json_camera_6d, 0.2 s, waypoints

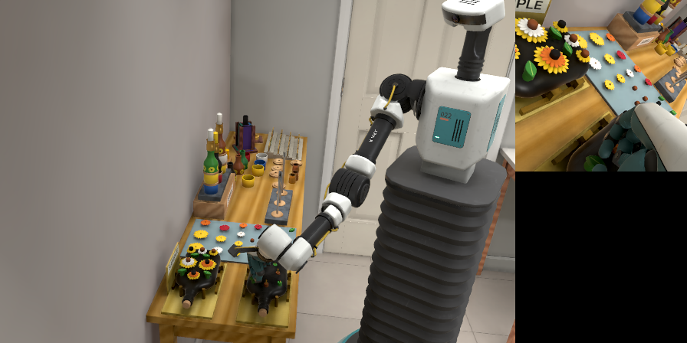R -8 310 1410, -4 89 45, -27 -44 86, 1, tips 18 35 106, 18 58 108, 7 44 74, -10 40 66, -21 39 59. Base. Camera 977, 4 -89 -45
{"arm": {"position": [-0.008, 0.310, 1.410], "rotation": [-0.962, 0.089, -0.259, -0.272, -0.438, 0.857], "gripper": 0.001, "thumb": [0.018, 0.035, 0.106], "index": [0.018, 0.058, 0.108], "middle": [0.007, 0.044, 0.074], "ring": [-0.010, 0.040, 0.066], "little": [-0.021, 0.039, 0.059]}, "base": [0.000, 0.000, 0.000]}

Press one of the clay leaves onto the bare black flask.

{"arm": {"position": [-0.009, 0.310, 1.410], "rotation": [-0.972, 0.072, -0.222, -0.231, -0.440, 0.868], "gripper": 0.001, "thumb": [0.019, 0.037, 0.104], "index": [0.019, 0.054, 0.106], "middle": [0.006, 0.043, 0.074], "ring": [-0.010, 0.039, 0.065], "little": [-0.021, 0.039, 0.059]}, "base": [-0.001, 0.000, 0.000]}
